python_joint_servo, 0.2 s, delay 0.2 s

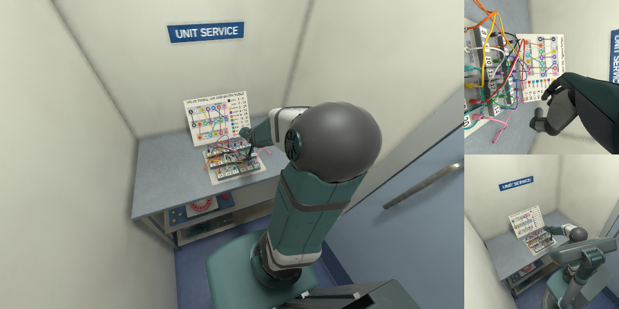R joints 14 3 133 -11 -48, 543 -135 219, 30 -54 -79, 92 39 9, 11, tips 17 28 106, 17 66 108, 6 43 75. Torso joints 639. Base. Head -19 47. Camera 15 148 740, 65 -22 -73, -32 -95 0
arm.servo_j([0.242, 0.051, 2.315, -0.183, -0.846])
arm.gripper.move(0.011)
arm.move_thumb(0.017, 0.028, 0.106)
arm.move_index(0.017, 0.066, 0.108)
arm.move_middle(0.006, 0.043, 0.075)
torso.move(0.639)
base.move(0.000, 0.000, 0.000)
head.move(-0.327, 0.820)

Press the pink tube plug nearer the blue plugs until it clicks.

arm.servo_j([0.219, 0.031, 2.403, -0.264, -1.025])
